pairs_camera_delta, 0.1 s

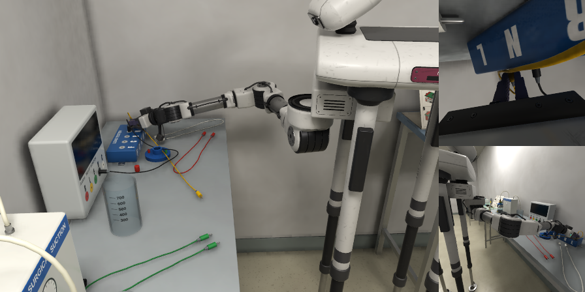R -364 -100 1583, -83 12 55, -46 41 -79, 11. Base. Camera 688, -2 -89 -45

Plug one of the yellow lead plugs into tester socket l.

position x=+0 y=+10 z=+6 rotation rx=-0.4 ry=+0.3 rz=-0.5 grip=-11 | base forward=+0 left=+0 turn_left=+0.0
